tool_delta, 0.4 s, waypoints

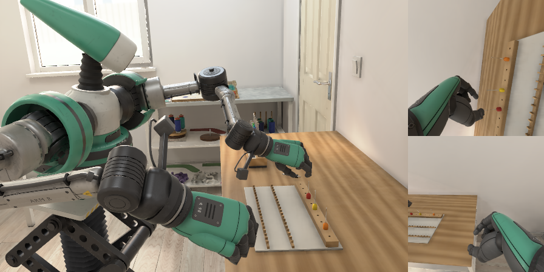R 28 312 500, 16 80 58, 96 1 -27, 13, tips 15 27 124, 15 67 126, 6 44 74, -10 41 66, -21 39 60. L 247 398 939, 44 73 53, -86 16 49, 14, tips 15 -27 125, 15 -67 125, 7 -44 75, -10 -40 66, -21 -39 60. Base. Camera 522, -1 28 96, 100 5 0

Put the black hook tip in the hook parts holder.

R500500500500500500501t500500500i499500500m500500500r500500500l500500500 L443529546494527456501t500500500i500500500m500500500r500500499l499500499 B500500500
